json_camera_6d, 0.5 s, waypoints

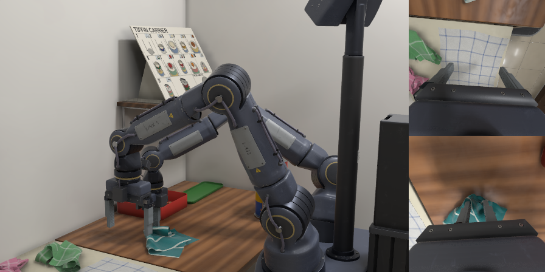R -162 288 1649, -1 98 19, 48 -16 86, 30. L -194 233 1353, 0 98 18, 87 9 -48, 108. Base. Camera 625, 1 -98 -18
{"right": {"position": [-0.162, 0.288, 1.649], "rotation": [-0.878, -0.094, 0.470, 0.479, -0.162, 0.863], "gripper": 0.030}, "left": {"position": [-0.194, 0.233, 1.353], "rotation": [0.485, -0.158, 0.860, 0.874, 0.092, -0.476], "gripper": 0.108}, "base": [0.000, 0.000, 0.000]}

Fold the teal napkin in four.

{"right": {"position": [-0.149, 0.255, 1.647], "rotation": [-0.919, -0.072, 0.387, 0.393, -0.164, 0.905], "gripper": 0.036}, "left": {"position": [-0.182, 0.237, 1.374], "rotation": [0.462, -0.162, 0.872, 0.887, 0.086, -0.454], "gripper": 0.096}, "base": [0.000, 0.000, 0.000]}
